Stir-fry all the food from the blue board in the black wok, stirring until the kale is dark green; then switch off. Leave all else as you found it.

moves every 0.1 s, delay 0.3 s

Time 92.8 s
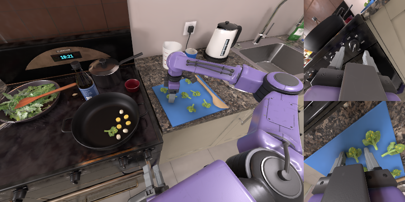C550 R524631367500600500504500600055e594572321 L497650286472500596562577518056e440646192 E474550

R500500500500500500497
hold
R500500500500500500497
hold
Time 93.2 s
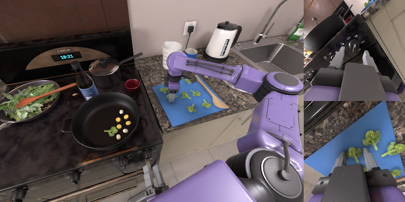C550 R524631367500600500504500600049e594572321 L497650286472500596562577518056e440646192 E474550

R500500500500500500497
hold
hold
hold
R496490498
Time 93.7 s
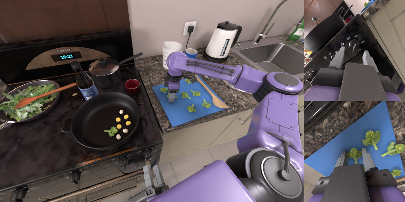C550 R524632367500600500504500600044e594572321 L497650286472500596562577518056e440646192 E474550

R490479496500499500500
R481466491500498500500
R471457487500497500500
R459454482500497500500e477484513
R450455478500497500500
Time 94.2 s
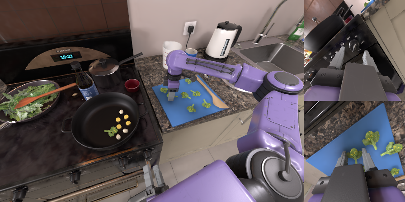C550 R522627366500600500504500600044e593570322 L497650286472500596562577518056e440646192 E474550

R441461474500497500500
R436468472500497500500
R432477470500497500500e448481518
R430485469500497500500e445484516
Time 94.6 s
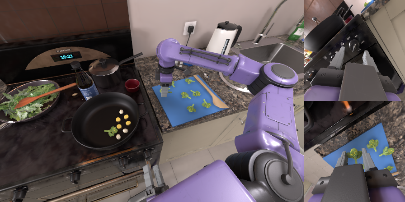C550 R509614360500600500501500600044e585565326 L497650286472500596562577518056e440646192 E474550

R428494468499496500500e441489514
R428501468e439492511
R428510468500496501500e439496508
R429517468500497501500e439501505
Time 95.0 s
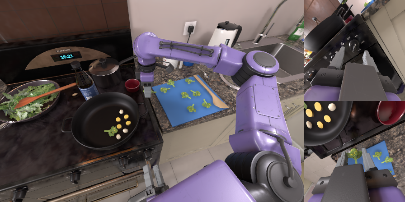C550 R489608352501600500498500600044e570559331 L497650286472500596562577518056e440646192 E474550

R432527470500497501500e439509503
R437535472500497501500e441517501
R446543477500497501500
R457546481500496501500
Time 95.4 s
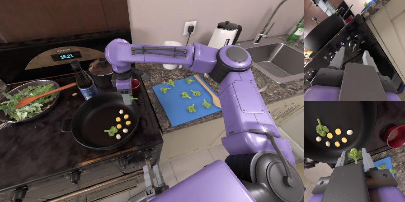C550 R467611342501600500494500600044e551558333 L497650286472500596562577518056e440646192 E474550

R471544487
R482537492501497501511
R491525496
R496514499
